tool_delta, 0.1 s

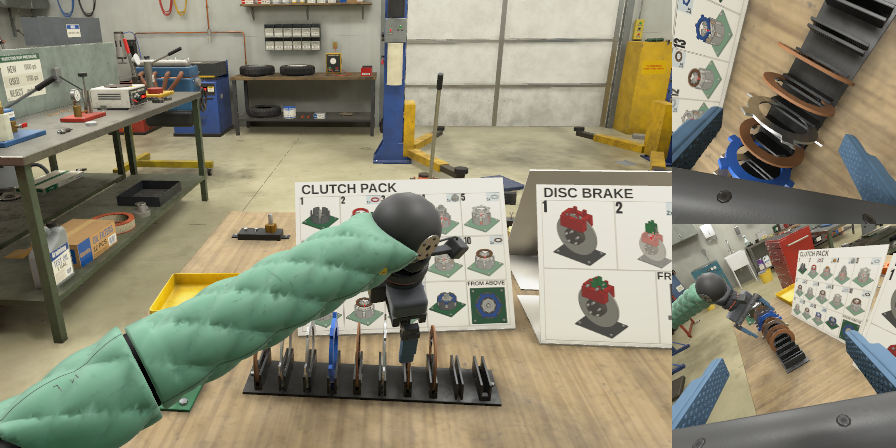R 545 237 653, -90 22 37, 41 14 90, 110. L 87 423 715, 2 90 44, 16 44 -89, 110. Base. Camera 1359, 0 35 94, 100 1 0

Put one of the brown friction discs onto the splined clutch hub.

R500501499 L549514507498485513500 B500500500
